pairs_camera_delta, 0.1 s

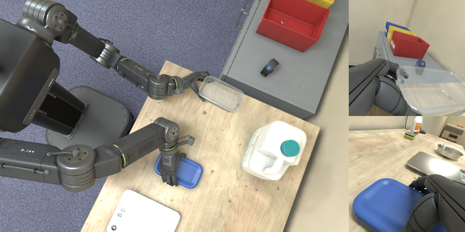R 21 194 1009, 38 33 86, -31 93 -22, 81, tips 13 -14 101, 18 94 101, 3 93 102, -10 92 101, -24 96 80. L 127 -104 1052, 78 46 42, -43 89 -18, 73, tips 12 7 104, 18 -79 105, 3 -78 105, -10 -72 102, -22 -71 93. Camera 1042, 1 -20 -98

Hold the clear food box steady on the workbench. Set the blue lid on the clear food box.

R: position x=+0 y=+0 z=+1 rotation rx=+0.2 ry=+0.1 rz=-0.1 grip=-1 thumb thumb_x=-1 thumb_y=+14 thumb_z=+4 index index_x=-1 index_y=-10 index_z=+4 middle middle_x=+0 middle_y=-2 middle_z=+1 ring ring_x=-1 ring_y=-2 ring_z=+1 little little_x=+0 little_y=+0 little_z=+0 | L: position x=+0 y=+0 z=+0 grip=-15 thumb thumb_x=+0 thumb_y=-19 thumb_z=+3 index index_x=-1 index_y=+14 index_z=+1 middle middle_x=+0 middle_y=+6 middle_z=+0 ring ring_x=+0 ring_y=+0 ring_z=+0 little little_x=-1 little_y=-2 little_z=-1
